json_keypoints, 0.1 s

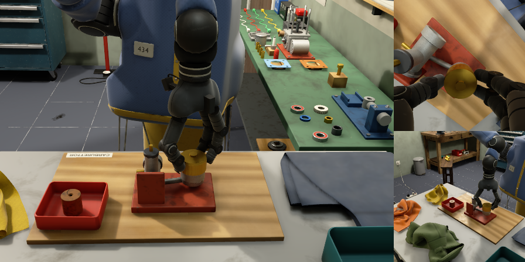R 591 202 101, 0 0 -100, -82 58 0, 46, tips 0 -35 176, 15 34 178, -15 34 178. Camera 1281 349 563, -85 -17 -49, -22 98 3
{"arm": {"points": [590.9, 201.9, 221.2, 617.7, 183.0, 101.1, 563.4, 221.4, 101.3], "thumb": [0.0, -34.9, 176.2], "index": [15.2, 34.2, 178.1], "middle": [-15.2, 33.8, 177.9]}}

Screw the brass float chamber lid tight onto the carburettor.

{"arm": {"points": [588.3, 200.9, 221.2, 603.1, 179.3, 101.4, 574.7, 222.1, 101.1], "thumb": [0.0, -14.1, 170.2], "index": [15.2, 16.9, 173.9], "middle": [-15.2, 16.3, 173.2]}}
